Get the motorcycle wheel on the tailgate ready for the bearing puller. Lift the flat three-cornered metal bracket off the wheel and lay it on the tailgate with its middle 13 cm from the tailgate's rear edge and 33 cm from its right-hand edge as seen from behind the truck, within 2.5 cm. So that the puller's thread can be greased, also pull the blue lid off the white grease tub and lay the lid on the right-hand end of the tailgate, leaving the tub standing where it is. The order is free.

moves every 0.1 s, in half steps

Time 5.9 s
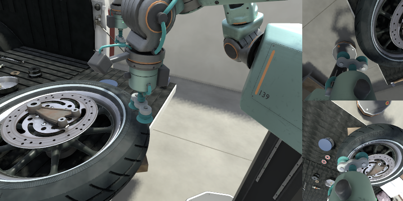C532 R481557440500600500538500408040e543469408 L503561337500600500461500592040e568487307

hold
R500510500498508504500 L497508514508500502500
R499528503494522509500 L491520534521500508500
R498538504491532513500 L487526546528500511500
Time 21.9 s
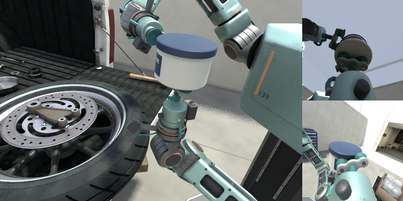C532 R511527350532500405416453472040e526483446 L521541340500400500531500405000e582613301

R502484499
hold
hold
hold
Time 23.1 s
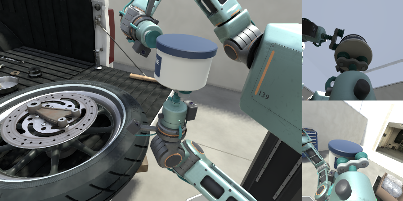C532 R511529349531500405416453472000e525484446 L521542340500400500531500405000e582614300

R502500499
R500500507500502500500
R499500513
hold
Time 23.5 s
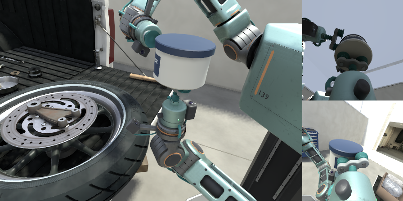C532 R511529351532501405416453471000e525484446 L521542341499400501531499405000e582613300

hold
hold
R499498506
L504496495503500501530
R501498502
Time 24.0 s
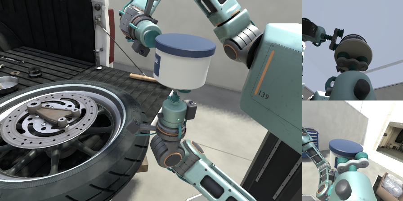C532 R511529351532501405416453471000e525484446 L521541341499400501531499405000e582613300

R502498496
R502498496 L503500493
L502504496
L502518499
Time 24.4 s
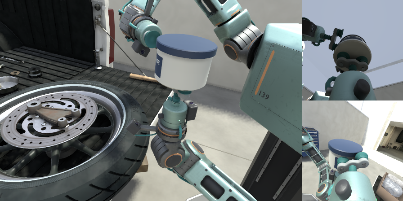C532 R511529350533502406417453470000e525484446 L521542340500400500531500405040e582614300

R498498501 L503534498
R480498510497514499500 L511546491
R461498520497524499500 L520550480
R442498532497530499500 L537540462
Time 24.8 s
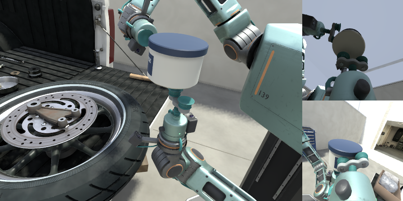C532 R506530353527502404415453476000e526484448 L523551338499400500531500405040e587617301

R430500543497536499500 L554530447
R425502553497540499500e518498539 L561518440
R420504561497542499500 L559510441
R422504567498542501500 L551506450
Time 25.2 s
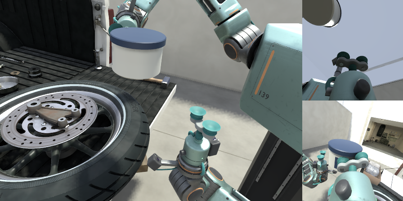C532 R490530364502502400412453497000e529484456 L535555326499400500531499405040e598621289

R423506576500544500500 L541504460e541508467
R427508582497544499500 L524502478
R434512585497544499500 L509500492
R439516587498542501500
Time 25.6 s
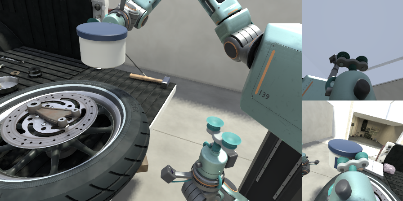C532 R474533381474503403414453521000e534485465 L540556321499400500531500405040e604622284

R442518592498542501500
R448520593498542501500e520506532
R456522595498542501500
R463526598498542501500e514502517
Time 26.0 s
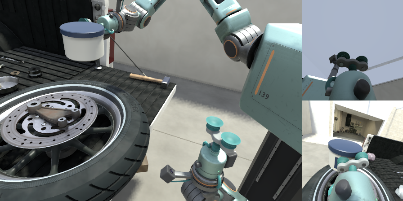C532 R463538401449505414423453543000e538487473 L540556321500400500531500405040e604622284

R467528597498540501500e501492490
R473532598498540501500e486488471
R477534598498540501500e484498482
R484538598499540503500e493514512
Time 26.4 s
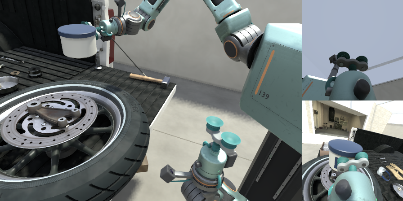C532 R456545423429506430436453561000e537486470 L540556321500400500531500405040e604622285

R491542601499538503500e502526532
R498546604498538501500e504532540
R500548600498538501500
R505552594499536503500
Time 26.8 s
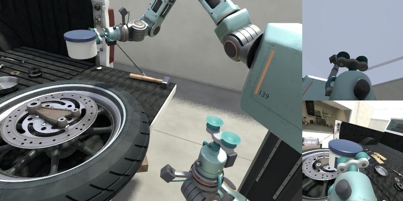C532 R455556445414506450453453575000e537491477 L540556321500400500531500405040e604622284

R509554589499536503500
R514558588498534501500 L502500499
R517564586498534501500
R521568581499532503500
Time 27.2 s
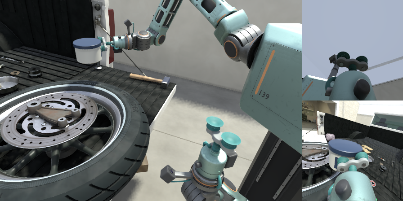C532 R458569464405507470470454583000e538501486 L540556321500400500531500405040e604622284

R522570579501532502500
R524574575501530502500
R527578568499528503500
R528582565499526503500
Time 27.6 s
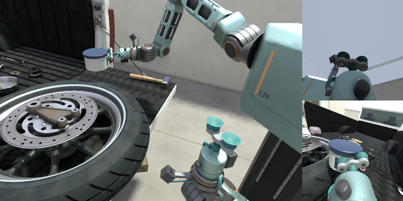C532 R463586480401508488486453587000e540517496 L540556321500400500531500405040e604622284

R527588561501526502500
R526588552501524502500
R525592546501522502500
R522594538499518503500
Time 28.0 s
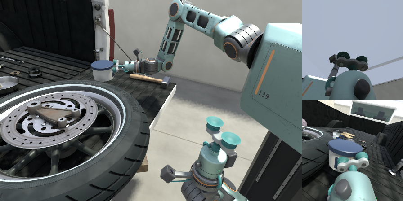C532 R468606492400509502498453588000e545537504 L540556321500400500531500405040e604622284

R519594530498516501500
R515582524500514500500
R509568513501510502500
R507554507e545584504
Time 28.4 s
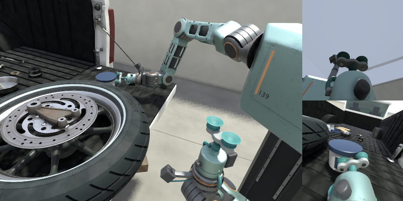C532 R471625497401510509503453588000e555557508 L540556321500400500531500405040e604622284

R505542504499506503500
R503534505
R500526500
R502520499
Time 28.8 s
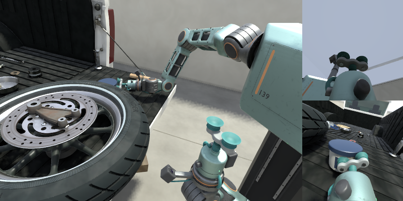C532 R472632498401510510504454589000e560567508 L540556321500400500531500405040e604622285

R502514499
R500514500
R498512501502504499530
hold
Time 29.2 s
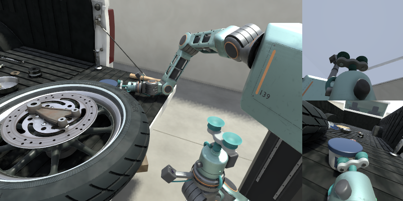C532 R472635498401508510505453588000e562572507 L541556321500400500531500405040e604622285

hold
hold
hold
hold
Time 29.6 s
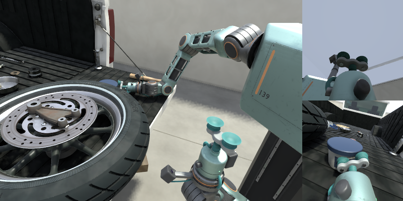C532 R472636498401509511506453588040e562572507 L540556321500400500531500405040e604622285

hold
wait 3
R499500498 L499502498
hold
hold
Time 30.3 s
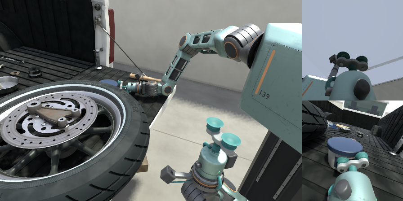C532 R472636498401509512506453588040e562572507 L540556321500400500531500405040e604622285

hold
R513498499
R527494497500500496500
R530486495498500482500
R529480493496500472500
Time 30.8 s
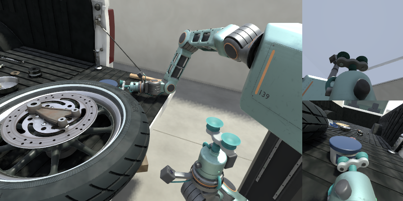C532 R476634498402514512504453588040e560565508 L540556321500400500531500405040e604622285

R522476493496500467500
R511474495496500464500 L499500498
R505470497496498464500
R501470497496498464500
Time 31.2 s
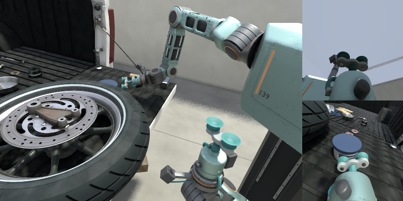C532 R480629497408539510491457590040e542538502 L540556321500400500531500405040e604622285

R499470498498500463500
R499470498498500463500
R497472499496500464500
R493474500495500463500
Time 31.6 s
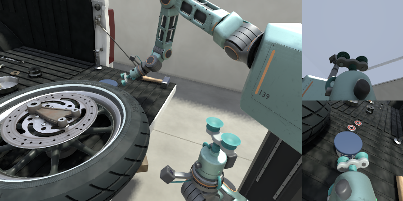C532 R479623496421561508480463591040e530515487 L540556321500400500531500405040e604622285

R490476499497500462500
R487476499498500463500
R483480496498500463500
R479486497495500463500
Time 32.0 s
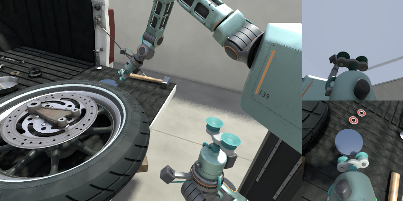C532 R477619496438578507472470591040e524503473 L540556321500400500531500405040e604622285

R475490497495500463500
R473494496498498463500
R472498494498498463500
R471500495496500464500
